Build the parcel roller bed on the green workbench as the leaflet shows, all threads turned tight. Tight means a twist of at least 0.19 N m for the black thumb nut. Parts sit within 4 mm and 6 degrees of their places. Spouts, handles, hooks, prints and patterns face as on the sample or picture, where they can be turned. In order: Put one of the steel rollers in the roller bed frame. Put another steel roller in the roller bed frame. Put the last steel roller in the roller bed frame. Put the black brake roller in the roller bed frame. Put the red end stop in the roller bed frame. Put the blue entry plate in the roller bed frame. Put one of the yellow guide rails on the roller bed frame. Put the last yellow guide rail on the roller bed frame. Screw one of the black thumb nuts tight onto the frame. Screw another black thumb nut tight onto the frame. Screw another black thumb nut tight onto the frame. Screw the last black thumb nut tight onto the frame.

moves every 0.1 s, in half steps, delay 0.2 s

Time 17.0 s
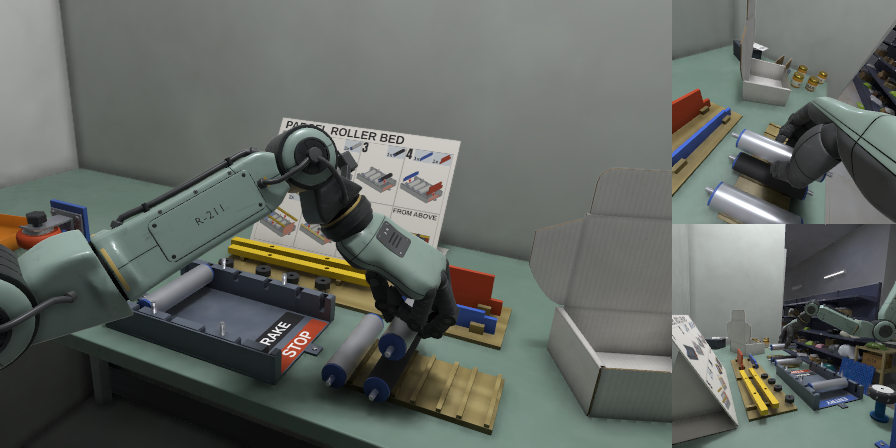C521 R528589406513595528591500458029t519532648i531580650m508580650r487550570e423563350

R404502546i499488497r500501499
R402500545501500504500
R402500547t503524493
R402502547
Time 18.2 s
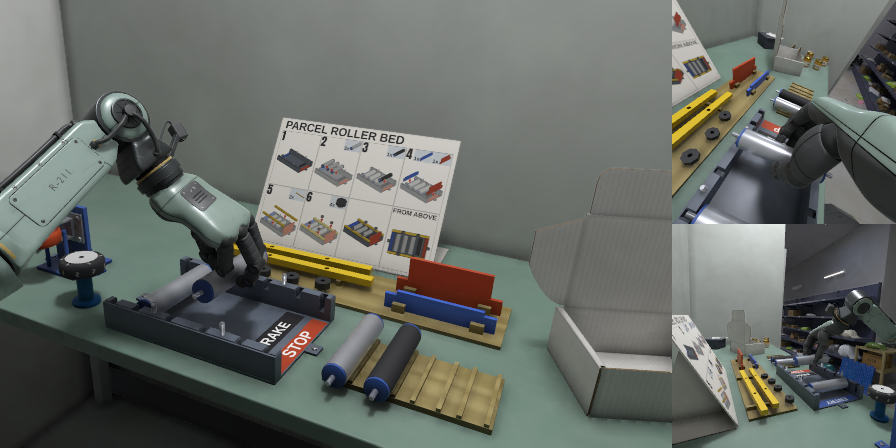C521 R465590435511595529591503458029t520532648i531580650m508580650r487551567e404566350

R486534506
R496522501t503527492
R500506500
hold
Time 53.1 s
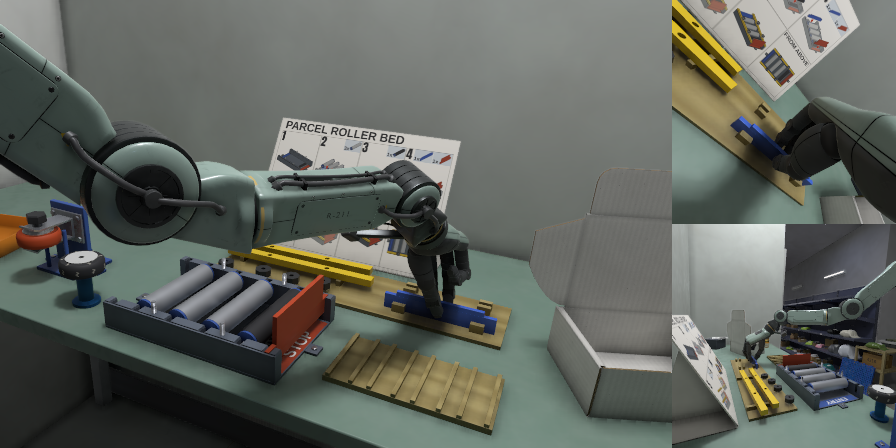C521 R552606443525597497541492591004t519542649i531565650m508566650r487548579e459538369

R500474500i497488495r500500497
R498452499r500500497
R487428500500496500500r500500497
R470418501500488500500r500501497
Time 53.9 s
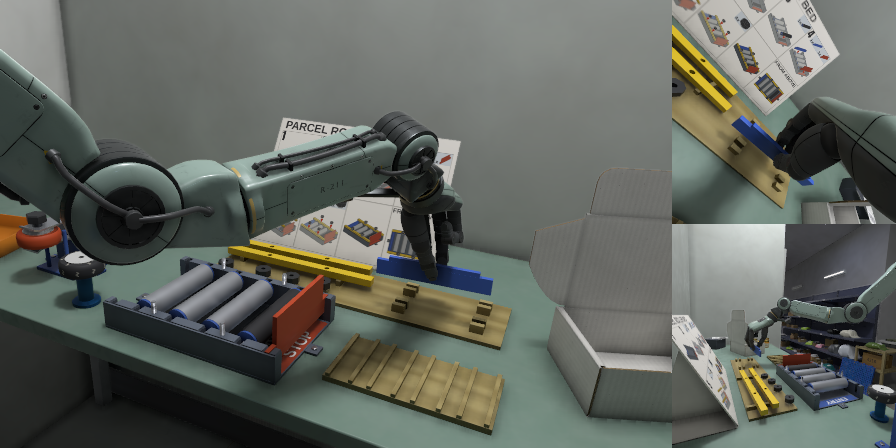C521 R544588443526597500530492595002t519544648i530565650m508565649r487549571e452545365

R412500507499464502500
R410500506499464502500r500502499
R410502506499462502500
R410502506499462502500
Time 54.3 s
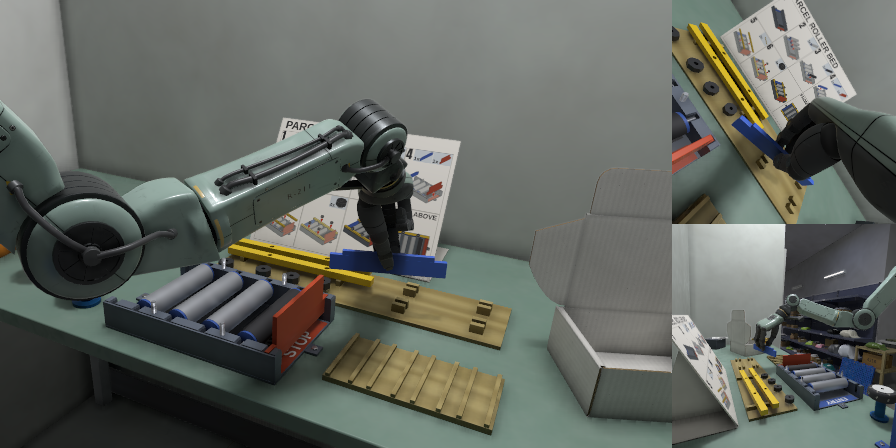C521 R524586444525597506504492600002t519544648i530565650m508565649r487551568e444551362

R410502506499464502500
R413502505499464502500
R411502504499462502500
R410500506499462502500
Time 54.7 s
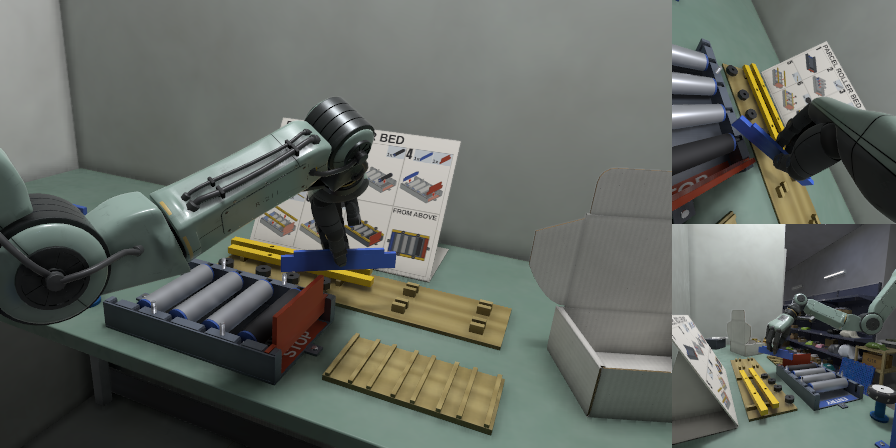C521 R505586445522597512477493597002t519544648i530565650m508565649r487552568e437555359

R412500507499464502500
R412500507499464502500
R412502507499462502500
R412500507499462502500
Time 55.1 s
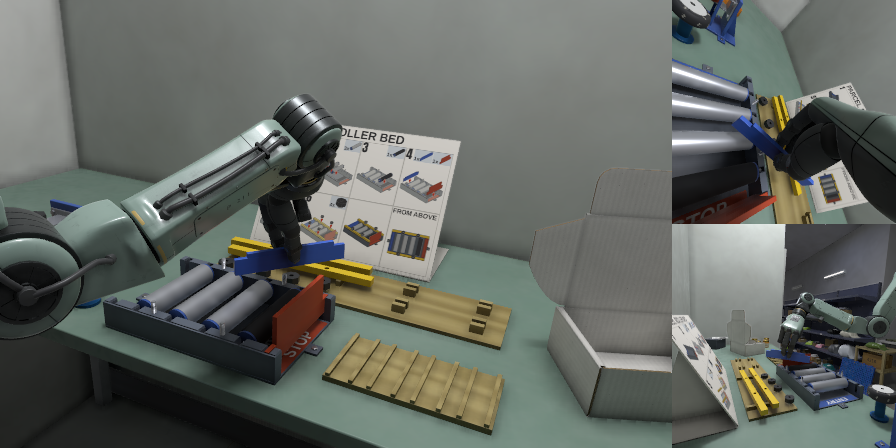C521 R486586446519597518452493587002t519544648i530565650m508565649r487552568e431558358

R410502506499464502500
R410500506499464502500
R412500507499462502500
R412500507501462502500
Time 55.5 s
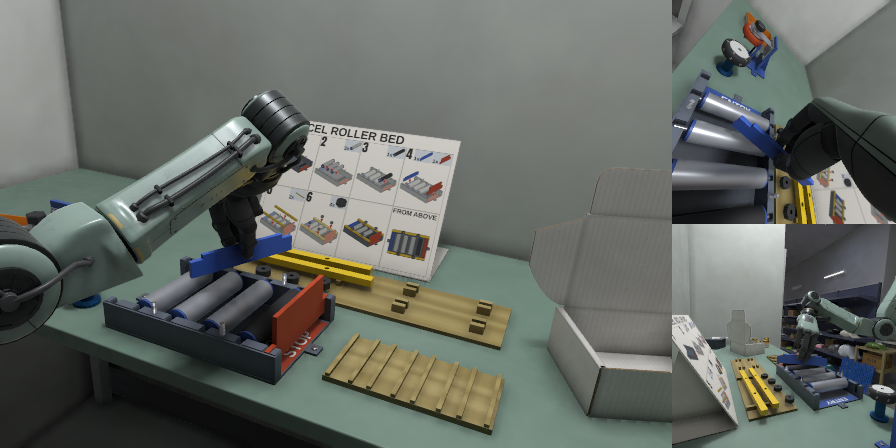C521 R466586447513597522430494571002t519544648i530565650m508565649r487552568e426560359

R410502506499464502500
R412506507499468502500
R420514507499476502500
R436524505499486502500
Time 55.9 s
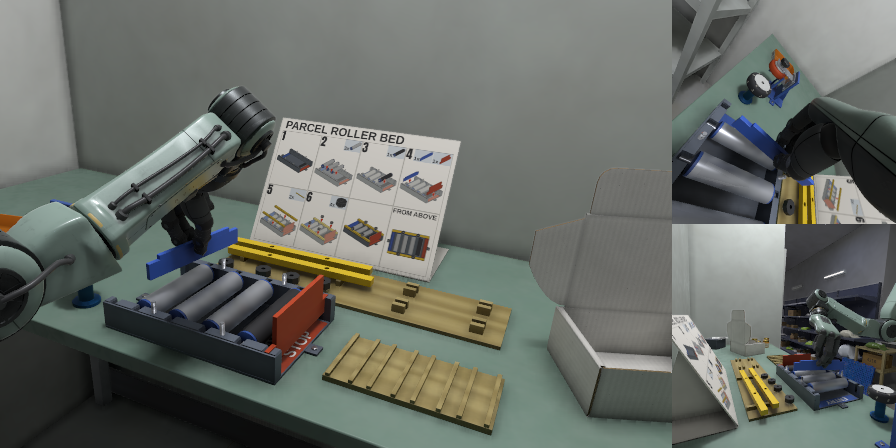C521 R447587448507597524414494550002t519544648i530565650m508565649r487552568e421561360

R461530503
R483530501502498501500
R496520501
hold
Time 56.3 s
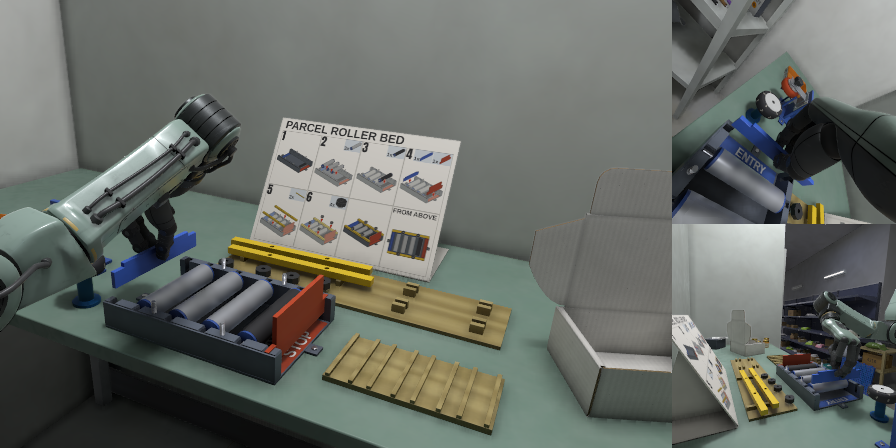C521 R435592449504597524409494542002t519544648i530565650m508565649r487552568e417562358

hold
hold
R500504500496498499500
R498510499494496498500
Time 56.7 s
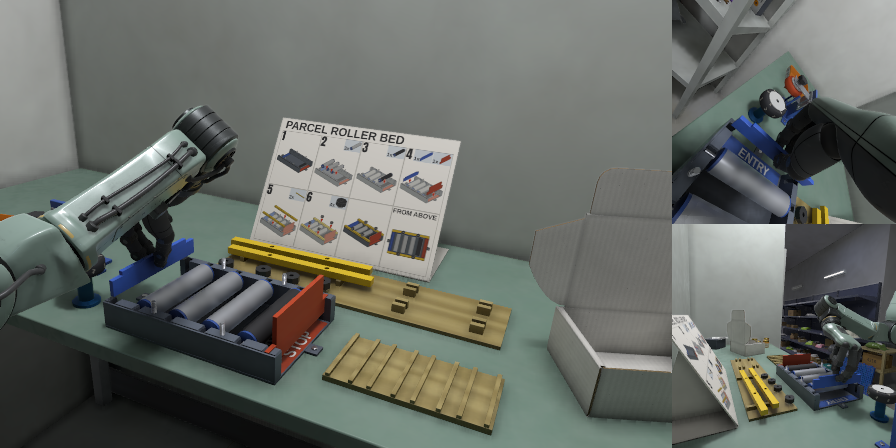C521 R435594449504597525409493541002t519544648i530565650m508565649r487552568e416562358

R498512499t502523491m500490495
R498508499
R500506500
R500506500
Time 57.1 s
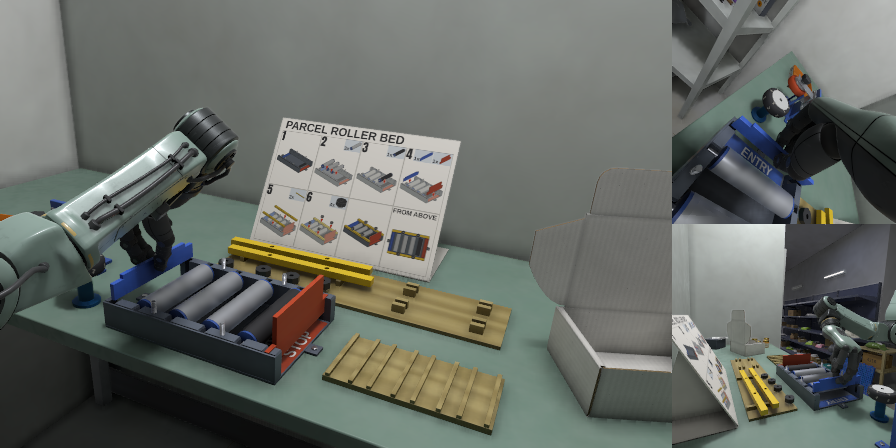C521 R434596449505597523409495540001t519544648i530565650m509565649r487552568e416562358

R500506500
R500506500
R500504500
hold
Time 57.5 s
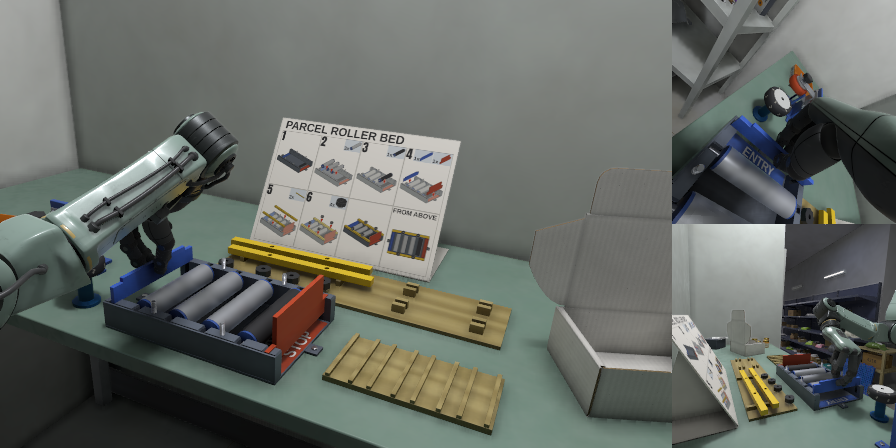C521 R434597449504597523409495540001t519544648i530565650m509565649r487552568e416562358

hold
R500508500
R500514500
R500518500
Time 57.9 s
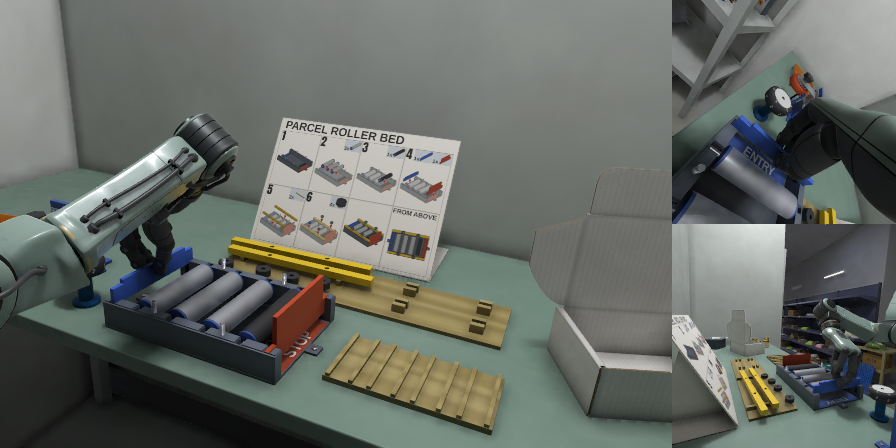C521 R435598449505597523409495540001t519544648i530565650m509565649r487552568e416562358

R500516500
R500516500
R500512500
R500508500
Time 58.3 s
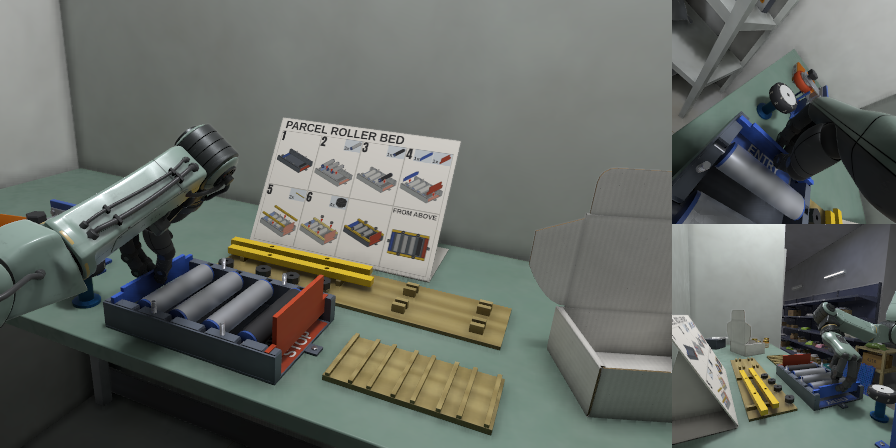C521 R435602449505597523409495540001t519544648i530565650m509565649r487552568e416562357

R500504500
hold
hold
Rt502517494i499491497m499492497
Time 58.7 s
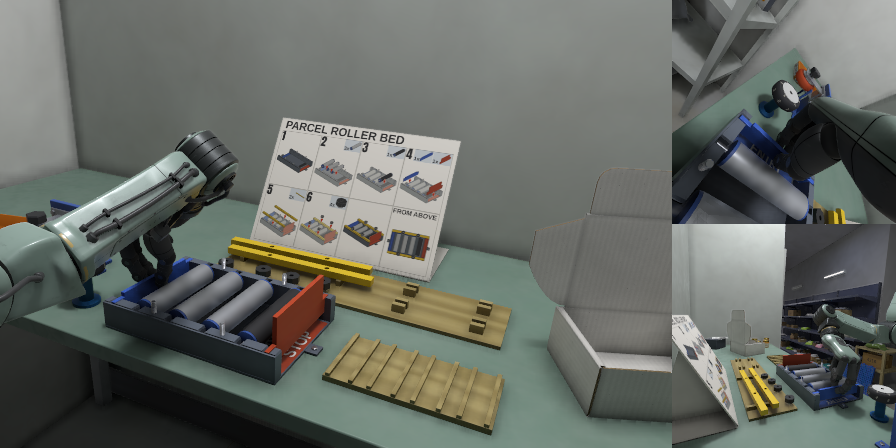C521 R435603449505597523409495540001t519544648i530565650m509565649r487552568e416562357

Rt500506498i500497499m499497499
Rt500499500i499500500m500500499
Ri499501500m500501500
hold
R501498498t500500499i500501500m500501500
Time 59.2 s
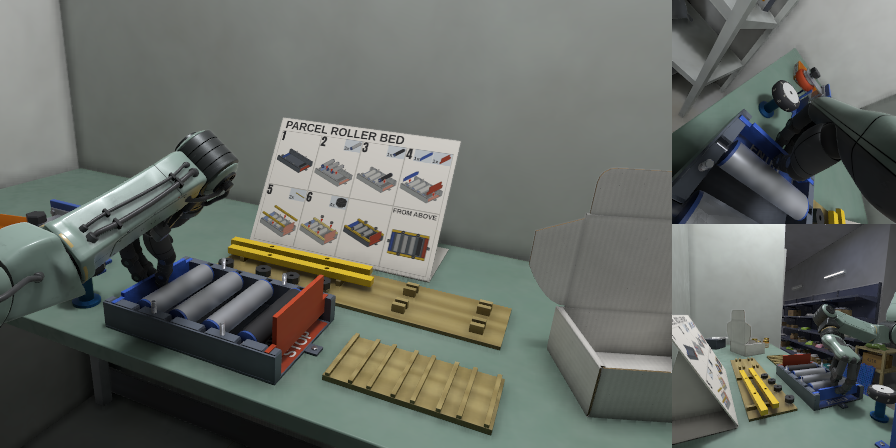C521 R435603449505597523409495540005t519542648i530566650m509566649r487552568e416562357

R502478494t500498500i500503500m500503500
R504456493500502500500t500493500i500509499m500509499r500498503
R520448502499508502500t500490501i500511500m500511500r500497507
R537452509497516503500i500509500m500509501r500497508
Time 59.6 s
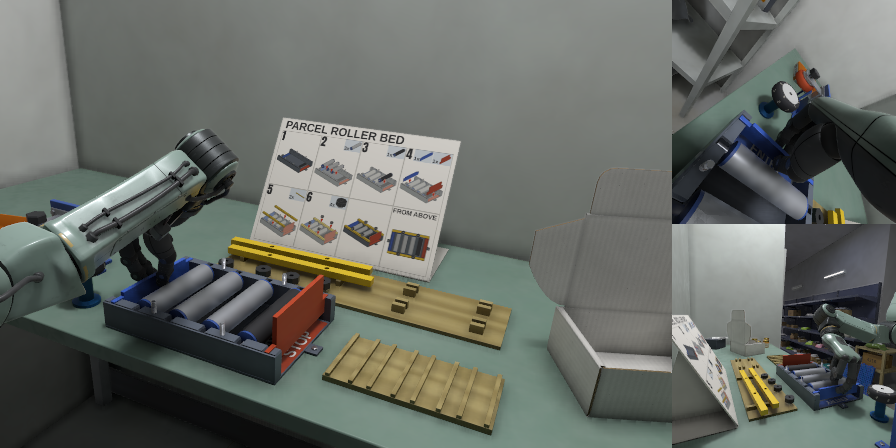C521 R435600448505597523409495540009t519541648i530569650m509569649r487552568e416562357

R543468515496526505500t500497500r500499507
R542486519498532506500r500499505
R542496521498534506500
R540498521498534506500
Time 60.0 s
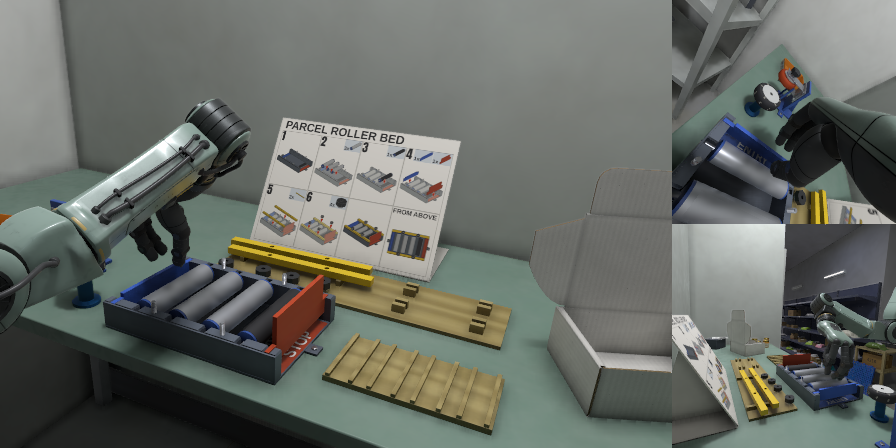C521 R442591450505598520416493554027t519533648i530579650m509579650r487549577e420561360

R539500522501534504500m499500500r500500501
R541500523501536504500i501500500
R542500521500536506500
R540500521500534506500
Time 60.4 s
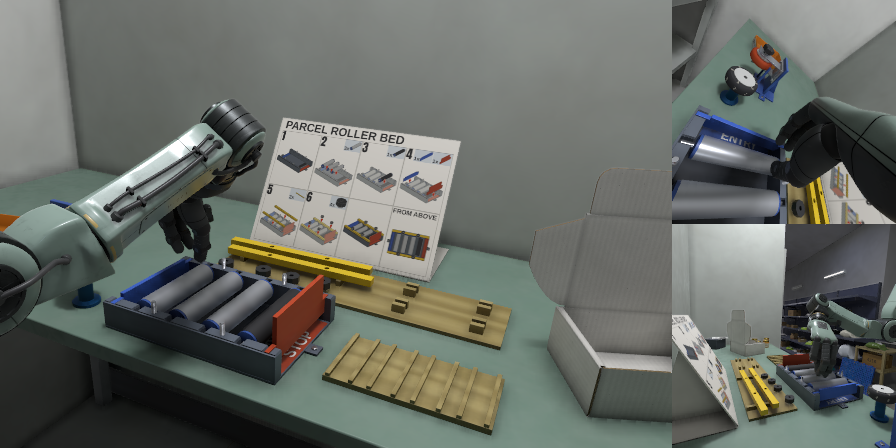C521 R451591455505598518433490574027t519533648i530579650m508579650r487548579e422560361

R540500521501534504500
R542500521503534505500
R540500521503534505500
R540500521503534505500
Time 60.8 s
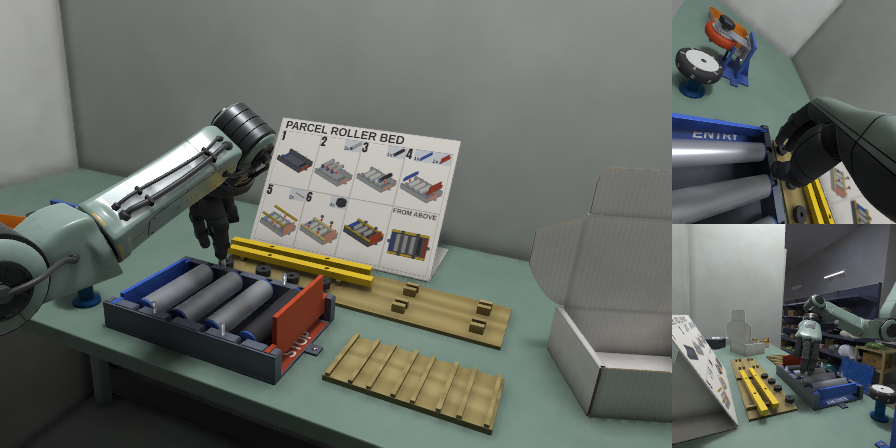C521 R460591460505599516455488589027t519533648i531579650m508579650r487548580e424559361

R540498521503534503500
R542498521503536503500
R542500521503536503500
R540500521503534503500
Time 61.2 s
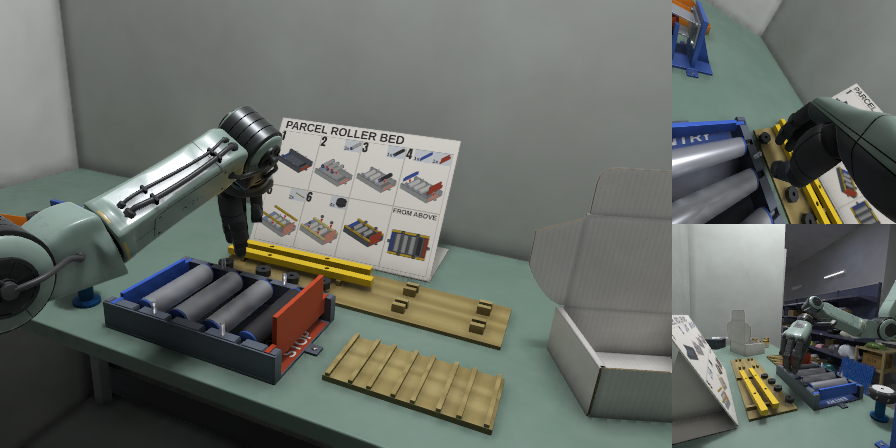C521 R469591465505598517481485597027t519533648i531579650m508579650r487548580e424559362

R540500521505534504500
R540500521505534504500
R540502521505536504500
R539504522505536504500
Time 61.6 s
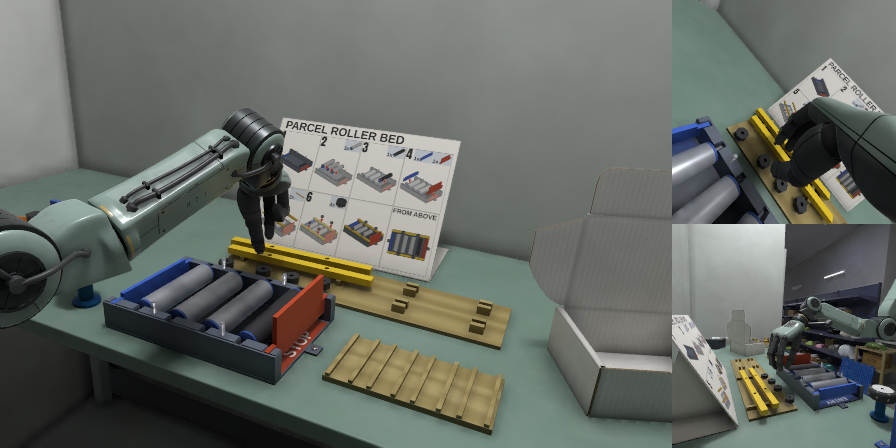C521 R478591470506598518507482598027t519533648i531579650m508579650r487548580e425558364

R541510523504532501500
R540514525504528501500
R531526520504520501500
R521532515
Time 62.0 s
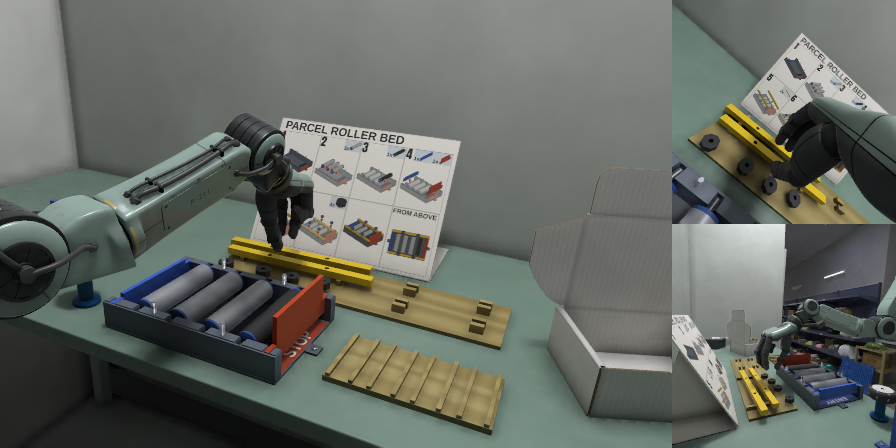C521 R488592475507598519532480592027t519533648i531579650m508579650r487548580e427556368

R508522507501502498500
hold
R500500500
R500500500
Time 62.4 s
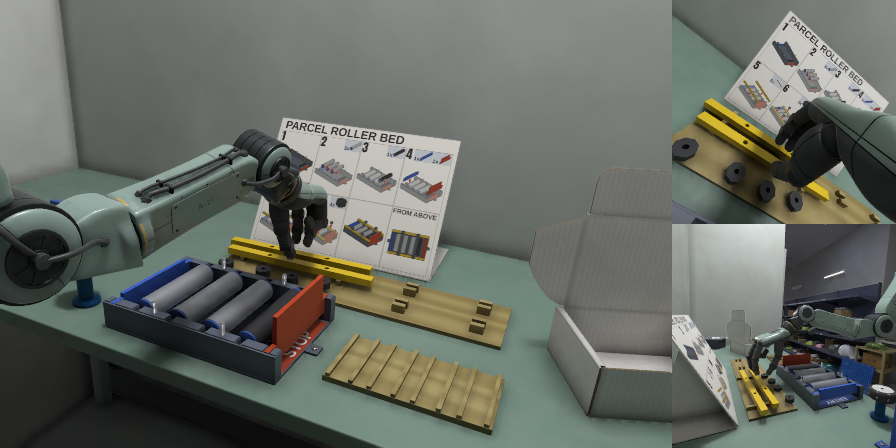C521 R491597478508598520538479590027t519533648i531579650m508579650r487548580e428555369

R500504500i500499500m500499500
R500514500t500501500m500498499
R499526502t501506499i499496499m500496498r500500498
R501534504t500501501i500499500m500499500r500501500
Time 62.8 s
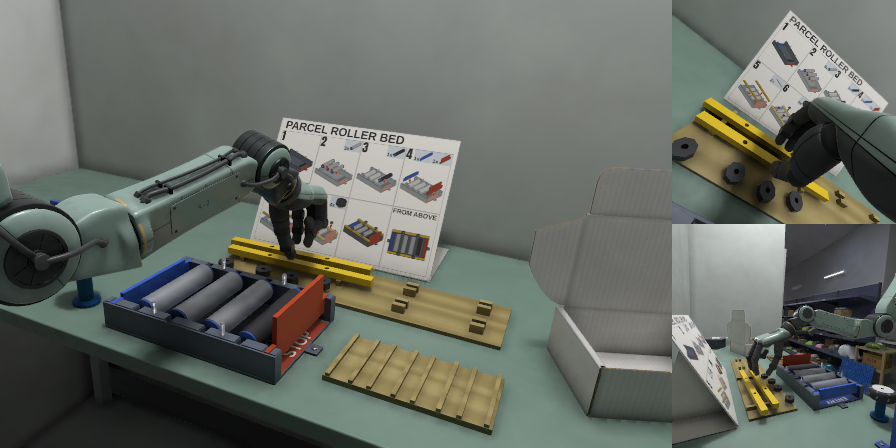C521 R491598478508598520538478590027t519533648i531579650m508579650r487548580e428555369

R503534505t500503500i500498500m500498500r500500499
R503526505t500498501i500501501m500501501r500500501
R501518504t500499500i500501500
R499510502
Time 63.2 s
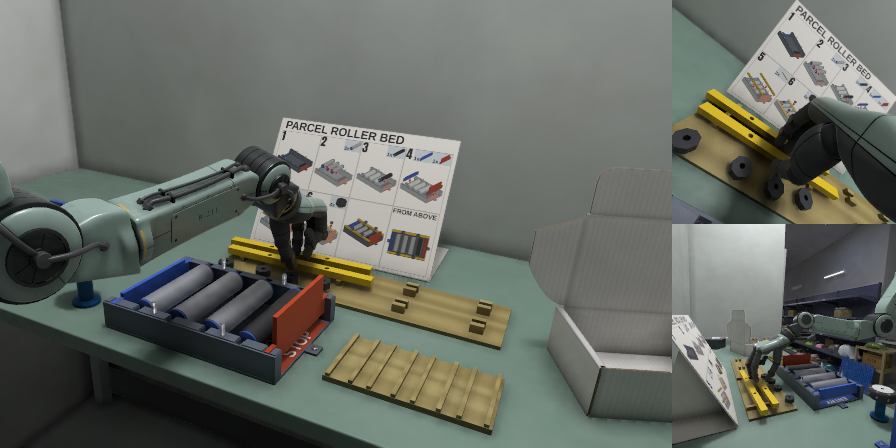C521 R492605479508598520538479590021t520536648i531577650m508576649r487548579e428555370

hold
hold
Rt500502500i500499500m500498500
Rt500505500i500495500m500495500
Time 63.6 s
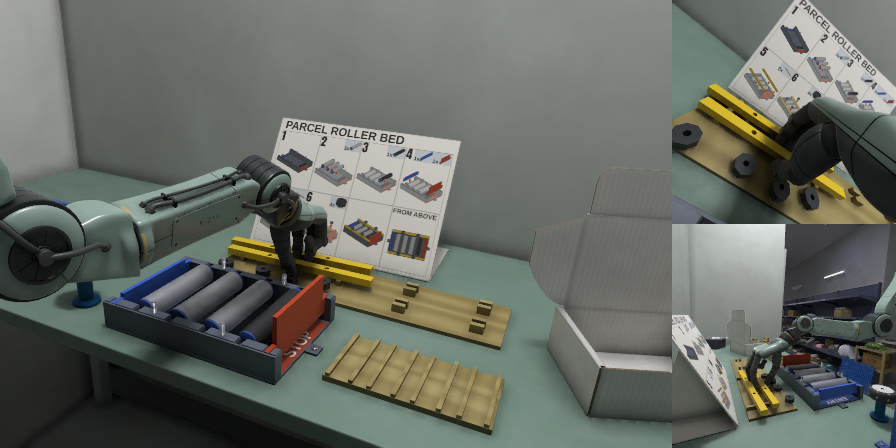C521 R492607479508598520538478590024t520535649i531578650m508577650r487548580e428555370

hold
Rt500504500i500495500m500495500
Rt500499500i500495500m501500500
Rt500504499i499498500m500498499
Rt501510497i499497499m500496498r500500497
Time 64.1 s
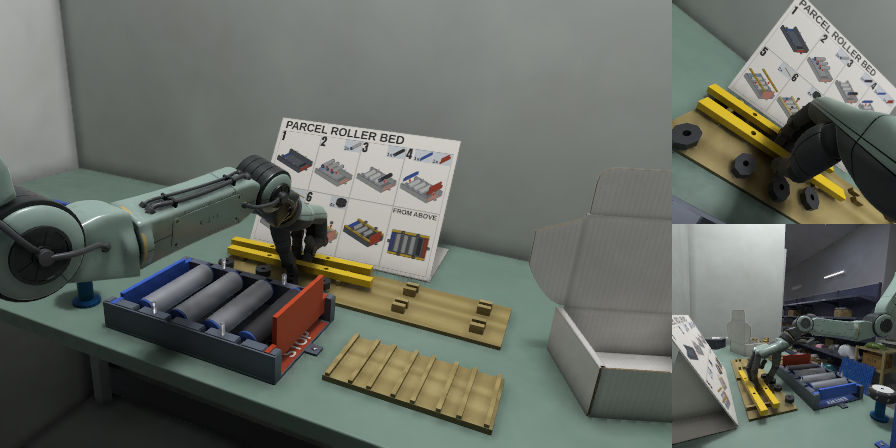C521 R492607479508598520538478590016t520538649i531573650m508573650r487548580e428555370

Rt501514496i499496498m499494498r500500496
R500496500
R499476498t501513497i499494498m500494498r500500497
R494452492r500500497
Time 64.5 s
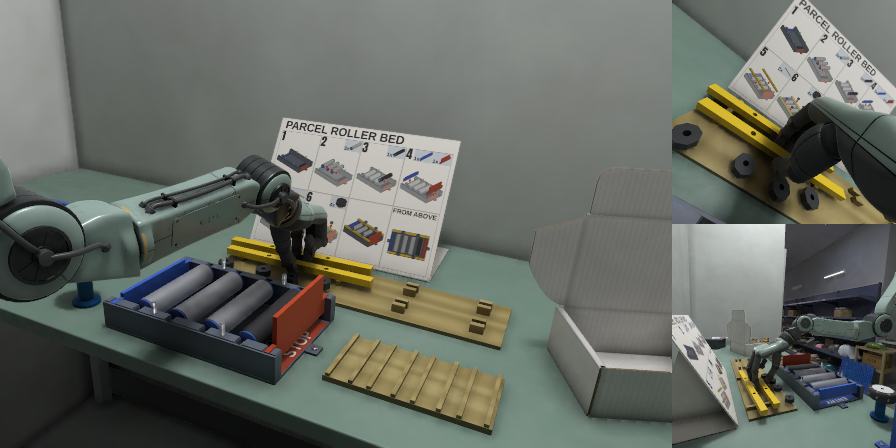C521 R492607479508598520538478590014t520539648i531572650m508572650r487548576e428555370

R479440473r500500497
R463440451500502500500r500501497
R452452433498502501500r500501497
R445466427498502501500
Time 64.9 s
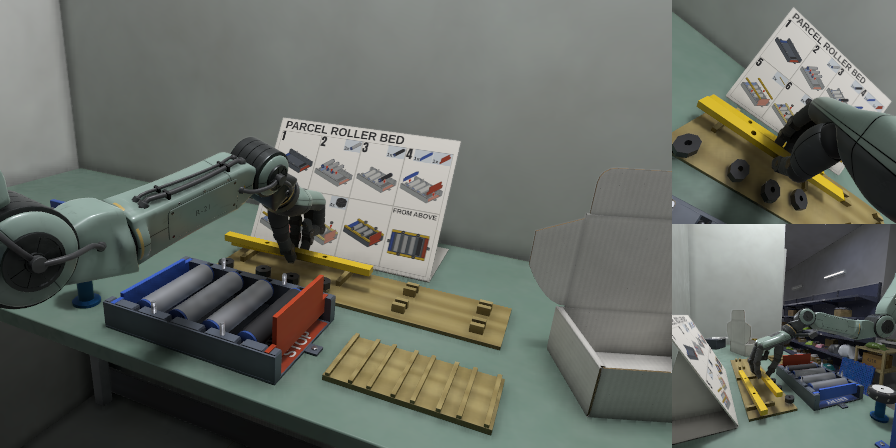C521 R489597475509598520538478590013t520540649i530572650m508572650r487549573e424558365

R448480430r500501497
R454492438498502501500
R469508457
R482522476r499502499
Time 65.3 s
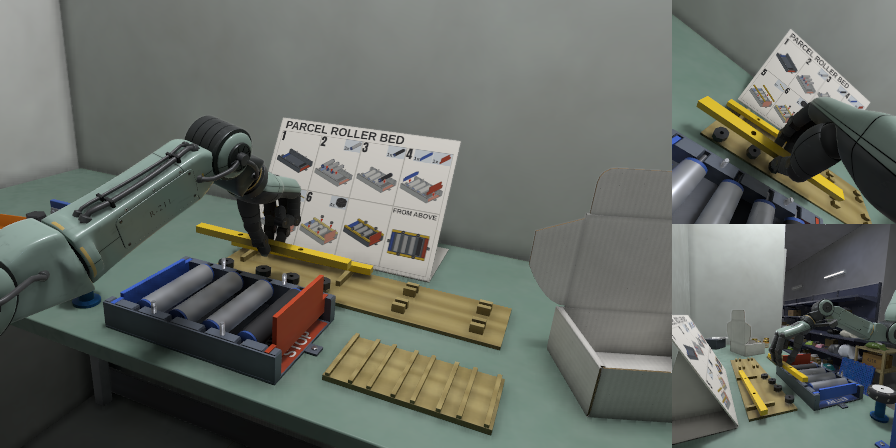C521 R478590459509598520540478589013t520540649i530572650m508572650r487550569e414564352

R492518491
hold
R500500500
hold
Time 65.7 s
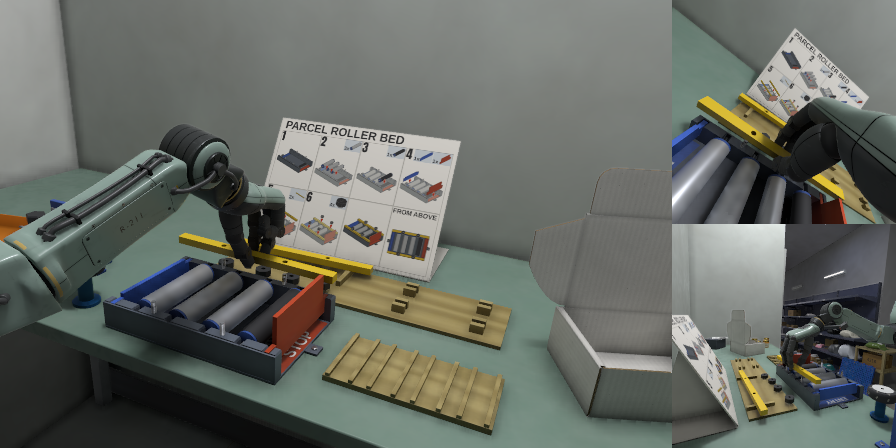C521 R475593455509598519541479589013t520539649i530572650m508572650r486552568e412565349

hold
R500502500498500501500
R499504502496500501500
R499504502494500500500
R499504502494500500500
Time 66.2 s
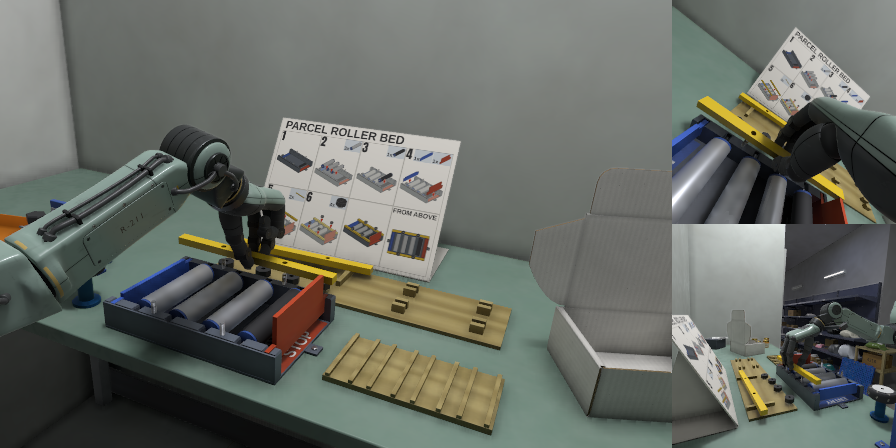C521 R475593455508598517541481589013t520539649i530572650m508572650r486552568e412565349

R499506502496498501500
R498506499
R501506498
R500506500
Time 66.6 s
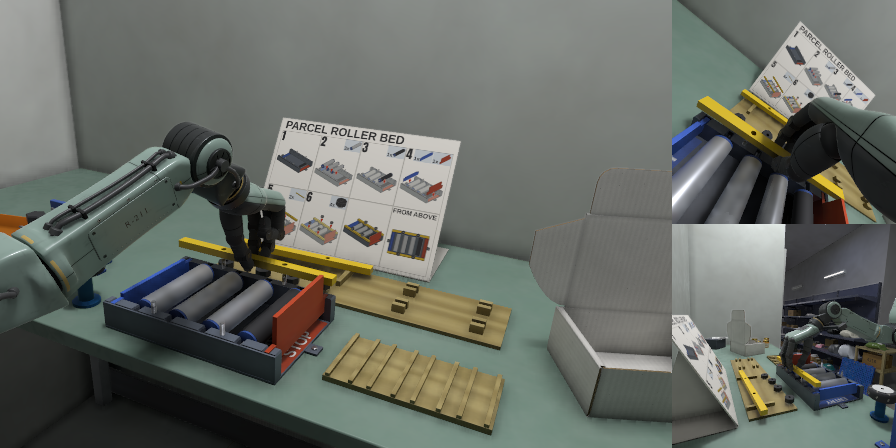C521 R474595455508599514540484590013t520540649i530572650m508572650r486552568e413565351

R500506500
R498506499
hold
R500500500
